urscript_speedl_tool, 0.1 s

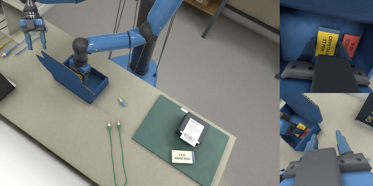R -384 784 589, 16 62 -77, -98 1 -20, 50. L -199 913 501, -14 97 -21, -83 0 55, 58. Base. Camera 1754, 12 89 43, 99 -13 0

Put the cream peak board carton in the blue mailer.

speedl(in_tool([0.000, 0.000, 0.000, 0.00, 0.00, 0.00]), a=5) # right
rq_move(118) # right
speedl(in_tool([0.009, -0.001, -0.033, 0.00, 0.00, 0.00]), a=5) # left
rq_move(76) # left
set_base([0.000, 0.000, 0.00])
